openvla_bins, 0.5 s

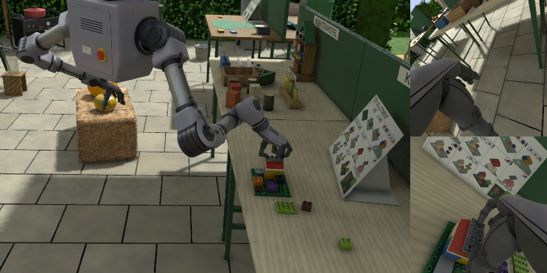R 257 83 1667, -2 92 40, 99 8 -13, 30, tips 15 16 109, 24 77 110, 5 45 63, -12 43 56, -28 41 51. L -464 -160 2277, -4 91 40, -67 27 -69, 96, tips 15 12 123, 26 -105 124, 5 -106 125, -16 -106 122, -40 -102 103. Base. Camera 819, 4 -91 -40

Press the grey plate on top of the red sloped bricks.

123 139 133 128 127 130 39 126 128 128 128 128 128 128 128 128 128 128 128 128 128 128 128 128 128 128 128 128 255 128 128 128 128 128 128 128 128 128 128 128 128 128 128 128 128 128 128
